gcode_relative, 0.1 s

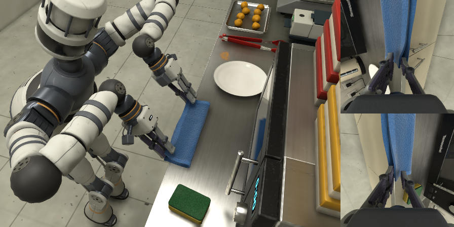R 412 -118 36, 62 0 -79, 79 -1 62, 18. L 418 106 34, 67 0 -75, -75 0 -67, 18. Camera 571 -555 711, -21 63 -75, 95 31 0

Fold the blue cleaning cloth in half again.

T1 G91 G1 X-11.4 Y3.8 Z0.8 A0.0 B0.0 C0.0 S25.8
T2 G91 G1 X-7.2 Y0.9 Z-0.2 A0.0 B0.0 C0.0 S20.9
